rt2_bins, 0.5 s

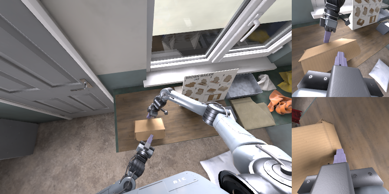R 371 -87 77, -21 43 -88, 86 -34 -38, 0. L 217 -54 183, 57 -59 -57, -71 -70 0, 0. Base. Head -17 69. Camera 214 -16 963, 35 -10 -93, -29 -96 0

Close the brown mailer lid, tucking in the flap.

0 126 129 127 127 130 126 254 123 131 106 115 100 122 254 128 128 128 128 128
